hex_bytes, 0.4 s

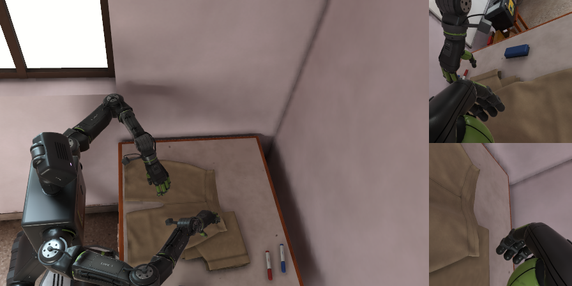R 162 1484 744, 40 91 -7, 32 -6 95, 52, tips 15 13 124, 21 81 125, 4 80 125, -12 81 121, -28 82 109. L -80 1423 888, -1 100 -1, -64 0 77, 53, tips 15 -13 124, 21 -81 125, 4 -81 125, -13 -81 122, -27 -83 109. Base. Camera 1673, 10 77 63, 99 -13 0

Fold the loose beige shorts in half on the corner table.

7E29369496B071A5D6738800800800800800800800800800800800800800800800A916848F2814811AD773A800800800800800800800800800800800800800800800800800800
